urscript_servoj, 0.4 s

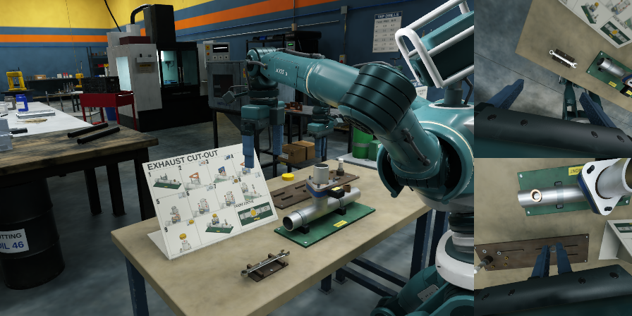R joints 113 41 -105 103 -73 86 67, 449 -166 195, 0 0 -100, 13 99 0, 14. L joints -5 121 26 106 126 -98 27, 352 370 336, 0 0 -100, 0 -100 0, 110. Torso joints 378. Base. Camera -58 1002 554, 59 -76 -28, -80 -60 -4
servoj([1.9733, 0.7078, -1.8326, 1.7964, -1.2758, 1.5073, 1.1732]) # right
rq_move(222) # right
servoj([-0.0802, 2.1149, 0.4494, 1.8470, 2.1931, -1.7176, 0.4730]) # left
rq_move(0) # left
set_torso([0.378])
set_base([0.000, 0.000, 0.0000])

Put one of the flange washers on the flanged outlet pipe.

servoj([1.9892, 0.4587, -1.7802, 1.7367, -1.1998, 1.4903, 1.4470]) # right
rq_move(227) # right
servoj([-0.0803, 2.1158, 0.4505, 1.8445, 2.1949, -1.7195, 0.4719]) # left
set_torso([0.376])
set_base([0.000, 0.000, -0.0004])
